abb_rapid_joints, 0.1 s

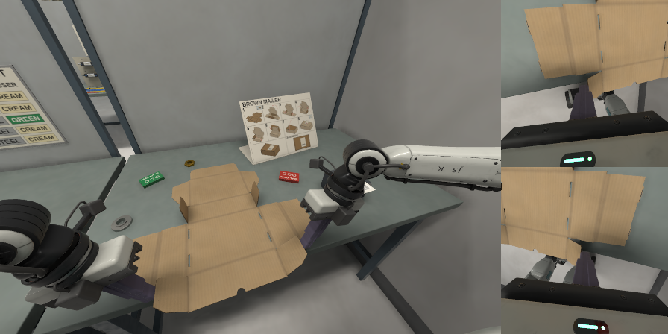R joints 108 73 -112 128 -80 71 -129, 341 -235 853, -1 26 -97, 1 -97 -26, 0. L joints 107 56 -112 131 -83 64 -108, 337 147 852, 0 -26 -97, 1 -97 26, 0. Torso joints 291. Base. Camera 153 -25 1275, 77 -23 -59, -28 -96 0
T_ROB_R: MoveAbsJ [107.8,73.0,-112.4,128.5,-79.5,71.0,-128.6], vmax, fine, tool0;
T_ROB_R: g_MoveTo 0.0;
T_ROB_L: MoveAbsJ [107.1,56.1,-112.0,131.1,-82.8,63.9,-108.1], vmax, fine, tool0;
T_ROB_L: g_MoveTo 0.0;
Set_torso [290.7];
Set_base [0.0,0.0,0.0];

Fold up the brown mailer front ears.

T_ROB_R: MoveAbsJ [103.5,81.8,-112.4,124.6,-70.9,64.3,-144.9], vmax, fine, tool0;
T_ROB_L: MoveAbsJ [102.3,68.2,-112.3,131.0,-78.8,54.7,-123.3], vmax, fine, tool0;
T_ROB_L: g_MoveTo 1.5;
Set_torso [288.8];
Set_base [0.1,0.0,0.0];
